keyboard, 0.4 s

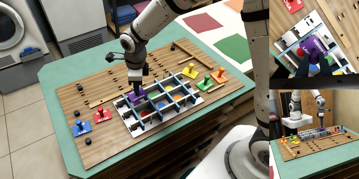R -20 583 500, 0 100 0, 4 0 100, 20. Base. Camera 719, -4 77 64, 100 5 0

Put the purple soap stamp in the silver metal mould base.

> d1 f12 w2 x10
